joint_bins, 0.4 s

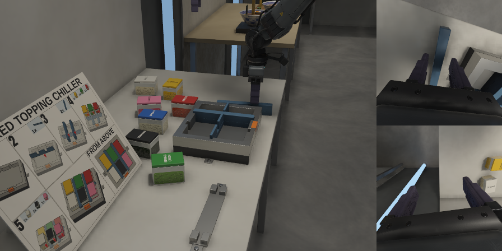R joints -29 6 -11 132 -1 -103 14, 255 -194 296, 0 0 -100, 0 100 0, 94. L joints -49 27 -30 101 10 -47 28, 2 221 64, 0 0 -100, 8 100 0, 44. Torso joints 771. Base. Camera 58 1447 594, 13 -87 -47, -99 -14 -2

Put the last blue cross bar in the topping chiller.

128 128 128 128 128 128 128 255 141 118 127 100 123 141 128 12 128 128 128 128
